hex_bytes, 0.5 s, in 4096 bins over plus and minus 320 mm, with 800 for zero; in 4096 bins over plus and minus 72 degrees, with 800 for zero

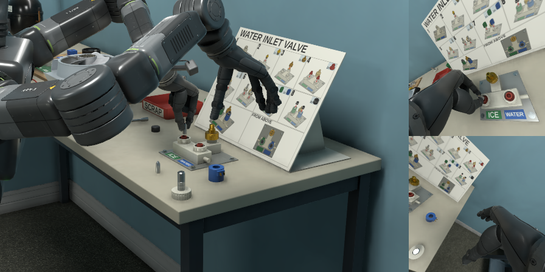R 73 363 1274, 0 100 0, 85 0 52, 96, tips 15 -12 123, 21 106 124, 4 106 125, -13 107 122, -28 104 102. L -42 488 1581, 1 100 1, -59 1 -81, 0, tips 15 -35 124, 16 -54 126, 7 -45 63, -10 -42 56, -22 -41 51. Camera 564, 0 31 95, 100 -1 0

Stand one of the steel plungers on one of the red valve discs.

8008008008008008000008008008008008008008008008008008008008008008007F780183181F7FC800FFF800800800800800800800800800800800800800800800
